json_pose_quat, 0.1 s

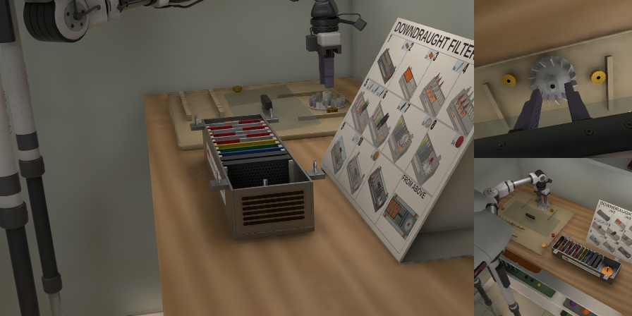R 845 124 867, 1 0 -100, 0 -100 0, 36. Base. Camera 393 -1544 1232, 12 94 -30, 99 -15 -6
{"arm": {"position": [0.845, 0.124, 0.867], "rotation": [0.001, -1.000, 0.002, -0.003], "gripper": 0.036}, "base": [0.000, 0.000, 0.000]}

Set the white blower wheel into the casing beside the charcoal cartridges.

{"arm": {"position": [0.845, 0.124, 0.843]}}
